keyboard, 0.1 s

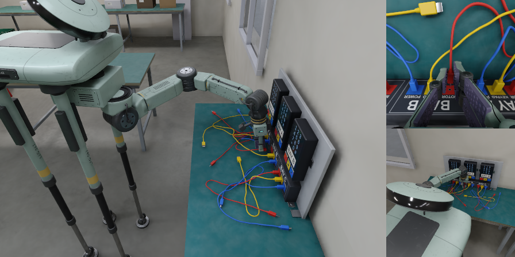R 292 721 832, 20 98 -1, 4 0 100, 11. Base. Camera 777, -1 59 81, 100 2 0

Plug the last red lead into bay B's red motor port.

> d6 s1 q1 x11
